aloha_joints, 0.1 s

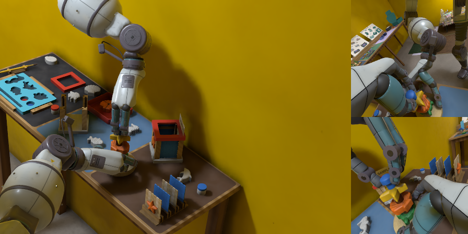R joints 31 24 -65 101 -26 -60 139, 629 74 31, 51 61 -60, 76 -65 -1, 50, tips 25 10 153, 23 105 155, 8 55 84. L joints 87 38 -99 86 120 -60 -79, 633 80 150, 1 -1 -100, 39 92 0, 17, tips 22 -37 153, 34 -77 155, 8 -72 154. Torso joints 562. Base. Camera 205 -1217 1166, 34 74 -58, 93 -35 10
[1.510, 0.663, -1.735, 1.498, 2.090, -1.040, -1.379, 0.14, 0.022, -0.037, 0.153, 0.034, -0.077, 0.155, 0.008, -0.072, 0.154, 0.546, 0.424, -1.131, 1.756, -0.450, -1.047, 2.425, 0.42, 0.025, 0.010, 0.153, 0.023, 0.105, 0.155, 0.008, 0.055, 0.084, 0.562, 0.000, 0.000, 0.000]

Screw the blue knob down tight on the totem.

[1.515, 0.561, -1.727, 1.371, 2.119, -1.316, -1.726, 0.02, 0.023, -0.051, 0.149, 0.033, -0.068, 0.152, 0.008, -0.067, 0.151, 0.548, 0.423, -1.133, 1.749, -0.451, -1.045, 2.422, 0.29, 0.019, 0.017, 0.153, 0.023, 0.100, 0.155, 0.008, 0.055, 0.083, 0.561, 0.000, 0.000, 0.000]
